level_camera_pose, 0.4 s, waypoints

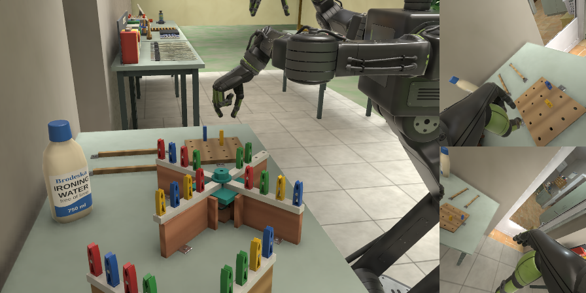R 175 81 1443, 0 100 0, -100 0 1, 96, tips 15 -12 123, 21 106 124, 4 106 125, -13 107 122, -28 104 102. L 20 325 1052, -1 100 0, 100 1 3, 10, tips 15 -29 125, 15 -65 125, 7 -43 72, -10 -40 64, -21 -39 59. Base. Camera 464, 0 38 93, 100 0 0
R544520611500600500400500501096t500500500i500500500m500500500r500500500l500500500 L505581513499600500600501503010t500500500i500500500m500500500r500500500l500500500 B500500500

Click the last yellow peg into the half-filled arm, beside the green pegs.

L501592531499600500598500520010i500501500m499500503r500500501l500500501
